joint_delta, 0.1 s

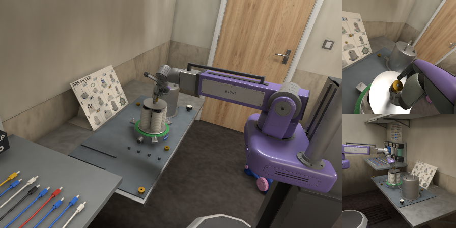R joints 18 84 66 -37 -66 89, 612 -293 956, 21 -1 -98, -5 -100 0, 20, tips 15 20 122, 15 74 123, 6 36 85, -9 31 76, -18 31 69. Torso joints 706. Base. Camera 341 907 1555, 12 -86 -49, -97 -22 14

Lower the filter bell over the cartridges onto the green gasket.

R500502500500499499499t500500500i500499500m500500502r499501502l501501502 B500500500
